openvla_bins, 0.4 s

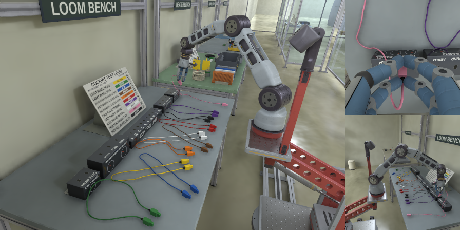R 61 -253 1685, -16 87 46, -34 39 -85, 0, tips 18 -4 147, 18 7 147, -18 8 147, -18 -9 147. Base. Camera 679, 4 -90 -44

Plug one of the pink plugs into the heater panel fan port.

84 137 148 140 116 150 0 128 128 128 128 128 128 128 128 128 128 128 128 128 128 128
